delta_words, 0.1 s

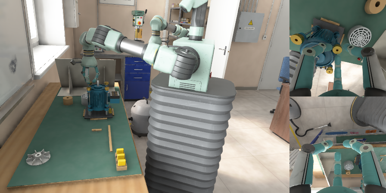R 84 261 1476, 0 100 -1, -36 -1 -93, 31, tips 0 -23 147, 20 12 146, -20 12 147. L -308 372 1175, 1 100 -1, -85 1 53, 32, tips 0 24 147, 20 -12 146, -20 -12 147. Base. Camera 576, 2 36 93, 100 -6 0

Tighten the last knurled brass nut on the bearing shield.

R right 0 open 1t500500500i499500500m500500500 L down 5 tipaway 0 open 1i500501501m500500500 B500500500
